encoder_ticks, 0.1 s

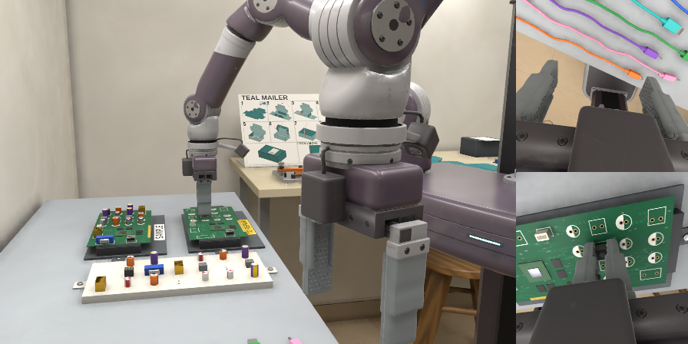R joints 58 34 19 94 0 33 -41, 282 -538 29, 0 0 -100, -29 -96 0, 12. L joints -6 18 14 106 0 43 6, 430 148 132, 0 0 -100, 0 -100 0, 94. Torso joints 651. Base. Camera 687 447 319, -47 -86 -19, -88 48 0
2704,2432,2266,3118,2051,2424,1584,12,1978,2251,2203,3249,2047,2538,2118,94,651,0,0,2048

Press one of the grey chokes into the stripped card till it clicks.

2704,2437,2268,3115,2051,2419,1584,0,1978,2251,2203,3249,2047,2538,2118,94,651,0,0,2048
